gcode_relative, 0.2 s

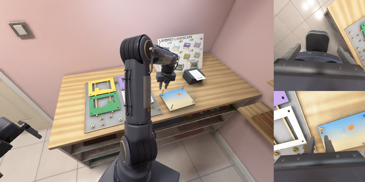R 88 -662 106, 0 0 -100, -86 -52 0, 28. L 377 -12 292, 0 0 -100, 0 -100 0, 110. Base. Head -64 48. Camera 5 -74 692, 29 -61 -74, -90 -43 0

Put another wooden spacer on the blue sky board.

T1 G91 G1 X16.7 Y40.4 Z5.1
